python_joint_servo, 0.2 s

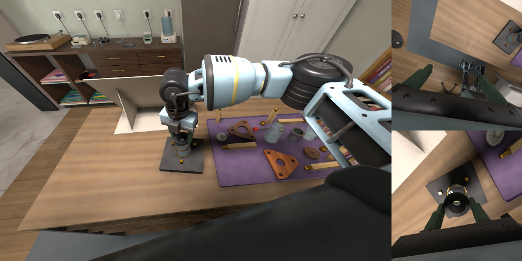R joints 122 20 -96 96 -88 85 -70, 495 -46 119, 0 0 -100, -56 -83 0, 57. L joints 156 64 -82 121 -52 115 -113, 329 300 383, 0 0 -100, 0 -100 0, 110. Torso joints 387. Base. Camera 196 -20 506, 62 -17 -76, -26 -97 0
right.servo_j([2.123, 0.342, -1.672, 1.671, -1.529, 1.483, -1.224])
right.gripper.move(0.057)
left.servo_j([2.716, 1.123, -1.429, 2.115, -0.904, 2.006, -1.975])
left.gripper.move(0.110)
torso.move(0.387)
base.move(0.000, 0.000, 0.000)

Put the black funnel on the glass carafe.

right.servo_j([2.110, 0.341, -1.680, 1.670, -1.541, 1.472, -1.223])
right.gripper.move(0.047)
